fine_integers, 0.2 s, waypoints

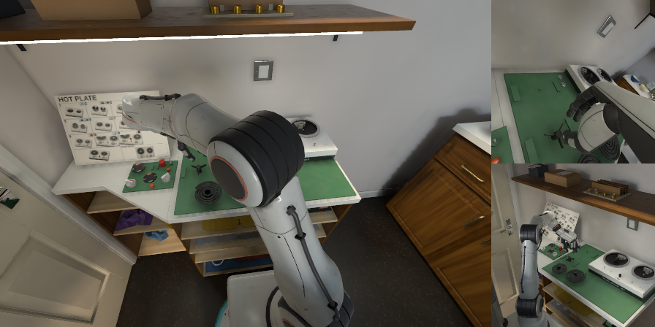R 600 273 109, 1 -1 -100, 57 -82 1, 31, tips 21 40 177, 34 93 178, 9 93 178, -14 57 94, -30 56 84. Base. Head -7 46. Camera 21 148 631, 69 -8 -72, -12 -99 0
60017,27254,10866,29842,9413,116,3148,2102,4014,17658,3362,9287,17801,904,9297,17778,-1383,5686,9365,-2997,5552,8444,0,0,0,-1198,8001

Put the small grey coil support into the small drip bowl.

59333,28347,9133,30192,8327,-52,3143,2091,4026,17657,3364,9282,17803,906,9302,17774,-1390,5730,9326,-3025,5619,8401,1,3,0,-1201,8001
